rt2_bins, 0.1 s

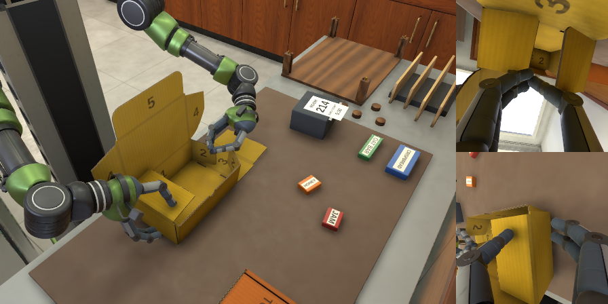R 548 -48 97, 24 55 -80, 18 -83 -52, 55, tips 0 -36 145, 12 36 146, -12 35 146. L 459 181 93, 17 -95 -26, 96 22 -16, 0, tips 0 3 142, 12 -7 145, -12 -11 147. Base. Camera 995 -258 733, -54 49 -68, 67 74 0

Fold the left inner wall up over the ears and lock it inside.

0 127 132 129 125 127 128 131 128 122 129 128 131 129 128 132 129 128 128 128 128 128 128 244 128 128 128 128 128 128 128 128 128 128 128 128
